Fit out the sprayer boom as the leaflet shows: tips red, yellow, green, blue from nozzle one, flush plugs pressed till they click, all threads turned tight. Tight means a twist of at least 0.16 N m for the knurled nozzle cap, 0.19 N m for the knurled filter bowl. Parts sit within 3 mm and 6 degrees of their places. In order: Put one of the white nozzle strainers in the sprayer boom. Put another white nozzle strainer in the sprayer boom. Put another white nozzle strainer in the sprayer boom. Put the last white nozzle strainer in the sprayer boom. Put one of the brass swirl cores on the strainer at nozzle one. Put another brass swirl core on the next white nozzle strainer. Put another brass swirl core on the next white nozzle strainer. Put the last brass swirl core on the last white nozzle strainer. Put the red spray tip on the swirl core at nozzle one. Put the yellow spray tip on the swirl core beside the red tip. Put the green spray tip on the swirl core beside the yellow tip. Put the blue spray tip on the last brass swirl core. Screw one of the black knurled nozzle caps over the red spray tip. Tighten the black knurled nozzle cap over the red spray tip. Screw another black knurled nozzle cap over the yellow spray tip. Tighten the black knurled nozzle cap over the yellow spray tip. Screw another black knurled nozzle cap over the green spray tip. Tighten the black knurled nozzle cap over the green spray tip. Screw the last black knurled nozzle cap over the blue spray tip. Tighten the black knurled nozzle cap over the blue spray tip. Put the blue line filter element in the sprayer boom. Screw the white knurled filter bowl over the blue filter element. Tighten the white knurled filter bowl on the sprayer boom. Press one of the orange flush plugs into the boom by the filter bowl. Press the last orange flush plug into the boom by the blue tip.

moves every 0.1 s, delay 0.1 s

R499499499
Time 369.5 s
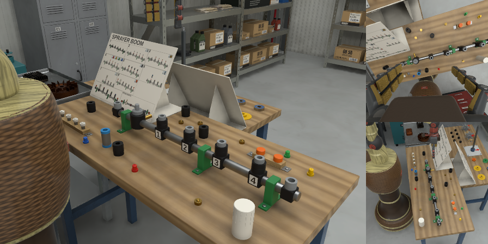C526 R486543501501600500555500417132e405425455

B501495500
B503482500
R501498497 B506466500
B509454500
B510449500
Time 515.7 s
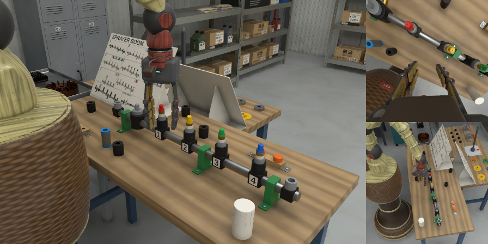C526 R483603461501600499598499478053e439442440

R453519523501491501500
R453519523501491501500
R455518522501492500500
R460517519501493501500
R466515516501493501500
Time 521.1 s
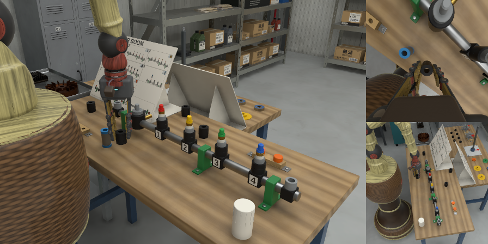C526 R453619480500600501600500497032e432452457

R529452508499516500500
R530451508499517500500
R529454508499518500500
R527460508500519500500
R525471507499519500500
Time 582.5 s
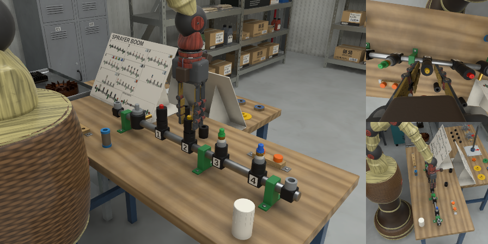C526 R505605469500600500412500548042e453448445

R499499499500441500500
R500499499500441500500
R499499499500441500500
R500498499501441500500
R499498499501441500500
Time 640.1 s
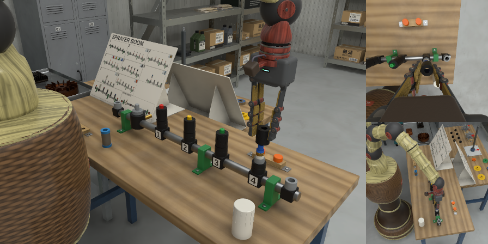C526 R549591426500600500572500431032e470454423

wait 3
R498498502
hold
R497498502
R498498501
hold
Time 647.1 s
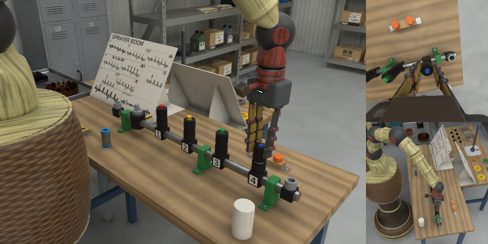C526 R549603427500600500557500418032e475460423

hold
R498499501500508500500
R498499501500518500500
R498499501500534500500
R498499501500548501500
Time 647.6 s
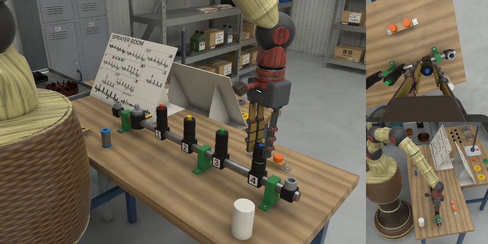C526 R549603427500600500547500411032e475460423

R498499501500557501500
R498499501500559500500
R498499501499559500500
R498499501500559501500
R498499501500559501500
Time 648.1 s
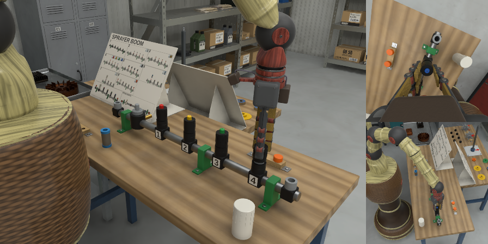C526 R549604427500600500456501410032e475460423

R498499501499559501500
R498499501499560500500
R498498501499560501500
R498498501500559501500
R498498501500559500500
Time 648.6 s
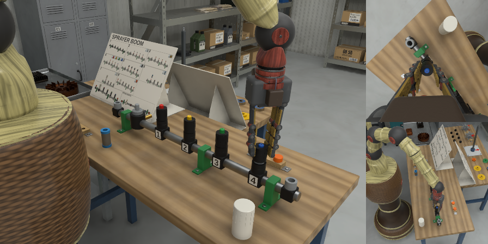C526 R548604427500600500400500494032e475460423

R498498501500559501500
R498498501500559501500
R498498501500559501500
R499498501500555501510
R499498501500536501500
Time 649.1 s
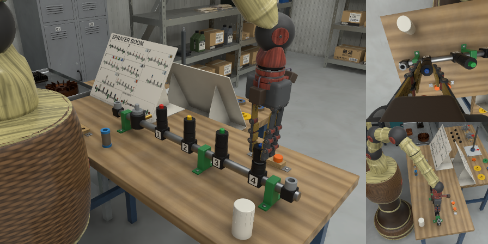C526 R548604427500600500435500576032e475460423

hold
R499498501500502500500
hold
hold
R498498500500497500500
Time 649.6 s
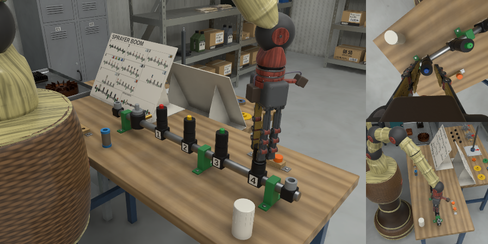C526 R548604427500600500472500596042e475460423

R498498500500481500500
R499498500500463500500
R499498500500449500500
R499498500501444500500
R498499501501441500500
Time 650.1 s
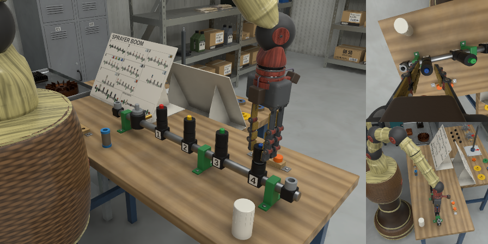C526 R549604427500600500434500575042e475460423

R498498500500441500500
R498498500500441500500
R499498500501441500500
R499498500501441500500
R499498500500441500500
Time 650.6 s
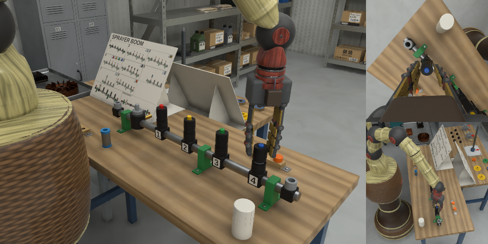C526 R548604427500600500402500480042e475460423

R498498500500441499500
R498499501501441500500
R498498500501442500500
R499498500500442500500
R499498500500441499500
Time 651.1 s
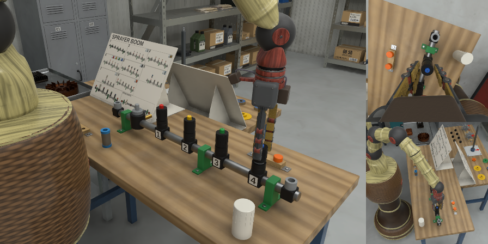C526 R548604427500600501458500409042e475460423

R499498501500441499500
R499498500500441500500
R498498500500441500500
R499498500501441500500
R499498500501441500500
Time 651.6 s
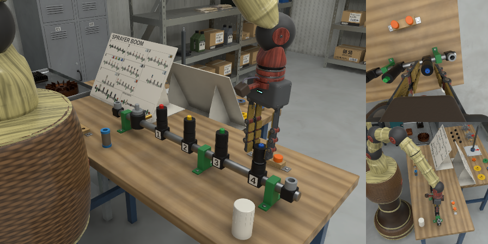C526 R548604427500600500557500418042e475460423

R499498500500441500500
R498499500500441499500
R498499501500441499500
R498498501501442500500
R499497500500446500500
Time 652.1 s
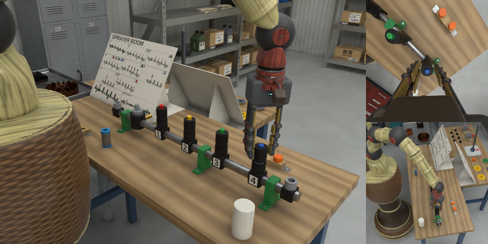C526 R548604427500600500598500518042e475460423

R499498500500453500500
R498499500500470500500
hold
hold
hold
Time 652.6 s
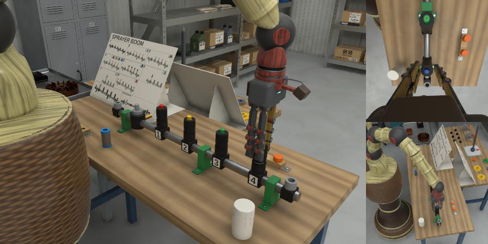C526 R548604427500600500566500575042e475460423

R499498500500500500460
R499498501500500500460
R499498501500500499460
hold
R498498500500500500461
hold
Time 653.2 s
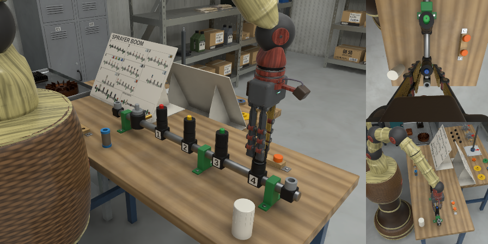C526 R548604427500600500566500575033e475460423

hold
hold
R499498500500510500500
R499498500500528500500
R499498500500545500500
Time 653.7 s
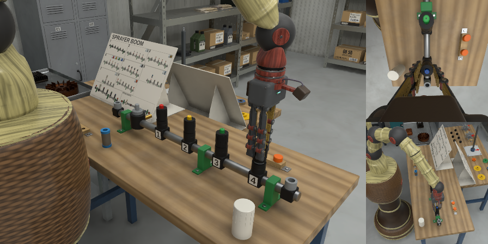C526 R548604427500600500570500572032e475460423

R499498500500554500500
R499498500499558500500
R499498500499559500500
R498498500499559500500
R498498500500559500500
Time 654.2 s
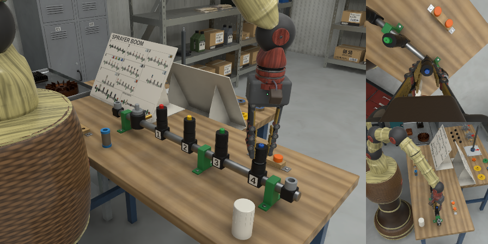C526 R548604427500600500599500488032e475460423

R498498500500559500500
R498498500499559501500
R498498500499559501500
R498498500500559500500
R497498500500559500500
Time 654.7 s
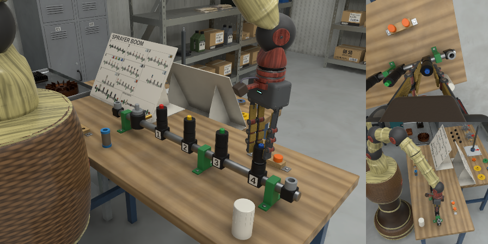C526 R549604427500600500540500408032e475460423

R497497501500559500500
R497497501500559500500
R497497501500559501500
R498497501500559501500
R498497501499559501500
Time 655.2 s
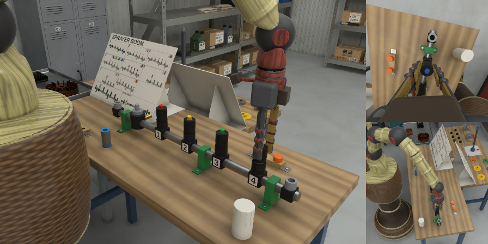C526 R549604427500600501441501420032e475460423

R498497501499559501500
R498497502499559501500
R498497502499559501500
R498497502500559501500
R498497502500559501500
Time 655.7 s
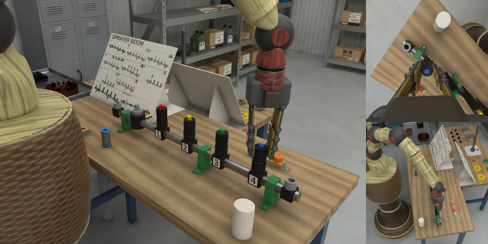C526 R548604427501600500401501511032e475460423

R499497502500559501500
R499497502500556501500
R499497502500552501500
R499497501500540500510
R499497501500521500500
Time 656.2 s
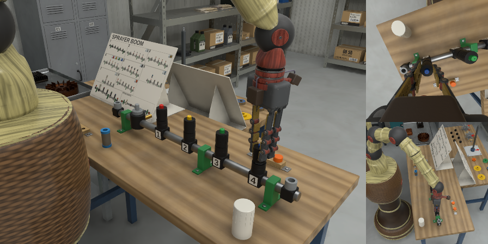C526 R548604427500600500455500590032e475460423

hold
hold
hold
hold
hold
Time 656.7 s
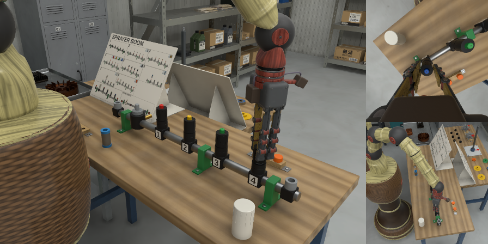C526 R548604427500600500473500596040e475460423

hold
R499499500501490500500
R498498500501471500500
R498498500500455500500
R498498501500446500500
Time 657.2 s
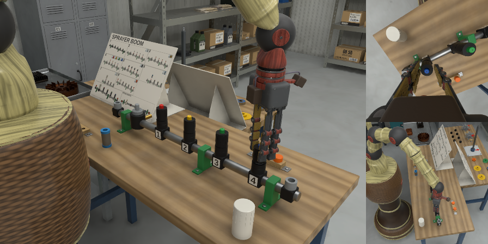C526 R548604427500600501456499590042e475460423

R499498501500442500500
R499498500501441500500
R499498500501441500500
R498499500501441500500
R498498500500441499500
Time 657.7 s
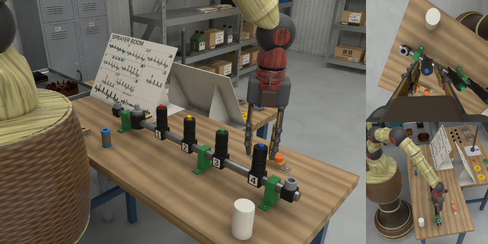C526 R548604427500600500401500512042e475460423

R498498500500441499500
R499498500500441500500
R499498500500442500500
R499498500501442500500
R498498501501441500500
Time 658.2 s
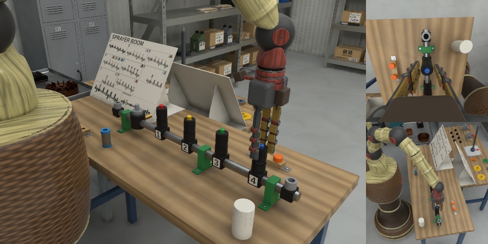C526 R548604427500600500440500420042e475460423

R499498500500441500500
R499498500500441500500
R499498500500441500500
R498499500501441500500
R498498501501441499500
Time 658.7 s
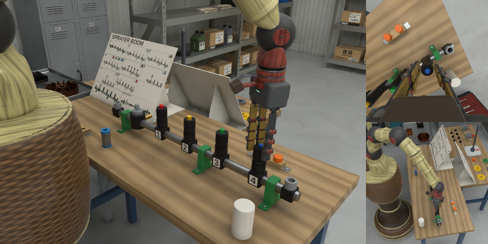C526 R549604427500600500539500408042e475460423

R498498500501441499500
R499498500500441499500
R499498500500441500500
R499498501500441500500
R499498501500442500500
